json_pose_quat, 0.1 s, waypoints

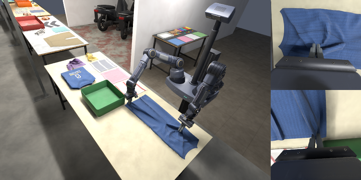R 593 -254 45, 0 0 -100, 100 0 0, 5. L 468 242 62, 34 0 -94, -1 -100 0, 4. Base. Camera 1254 502 1045, -53 -56 -64, -77 64 8
{"right": {"position": [0.593, -0.254, 0.045], "rotation": [0.000, 0.708, 0.707, 0.000], "gripper": 0.005}, "left": {"position": [0.468, 0.242, 0.062], "rotation": [0.001, 0.985, -0.003, 0.172], "gripper": 0.004}, "base": [0.000, 0.000, 0.000]}

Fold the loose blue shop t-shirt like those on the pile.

{"right": {"rotation": [0.001, 0.704, 0.710, 0.001], "gripper": 0.004}, "left": {"position": [0.482, 0.243, 0.082], "rotation": [0.000, 0.986, -0.003, 0.166], "gripper": 0.000}}
